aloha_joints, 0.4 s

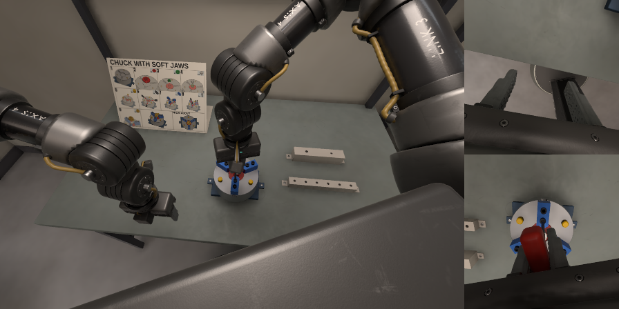R joints 115 11 -124 128 -52 5 -154, 385 -117 1029, -4 1 -100, 10 100 0, 17. L joints 97 11 -114 136 -69 -11 9, 332 120 973, 0 0 -100, -38 -92 0, 69. Torso joints 826. Base. Head -17 56. Camera 119 -22 1510, 54 -17 -83, -30 -95 0
[1.696, 0.193, -1.993, 2.378, -1.201, -0.198, 0.158, 0.63, 2.003, 0.192, -2.168, 2.236, -0.904, 0.083, -2.687, 0.16, 0.826, 0.000, 0.000, 0.000, -0.301, 0.970]

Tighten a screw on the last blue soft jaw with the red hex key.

[1.695, 0.193, -1.994, 2.378, -1.201, -0.200, 0.158, 0.63, 1.976, 0.190, -2.175, 2.233, -0.903, 0.057, -2.636, 0.00, 0.827, 0.000, 0.000, 0.000, -0.300, 0.970]
